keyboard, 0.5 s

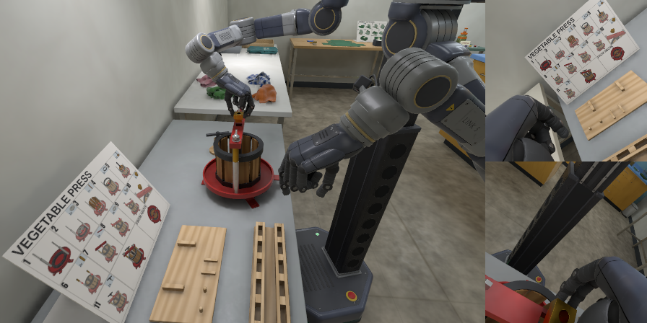R -7 353 835, 2 100 0, 99 -2 -14, 25, tips 14 26 124, 24 66 125, 5 67 125, -10 43 56, -22 42 51. L 116 303 367, 0 100 1, 100 0 -7, 30, tips 15 -16 124, 15 -78 125, 6 -44 74, -10 -40 66, -21 -39 59. Base. Camera 666, 1 55 83, 100 -1 0

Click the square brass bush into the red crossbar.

R> d1 f15 x15 thumb 2 1 0
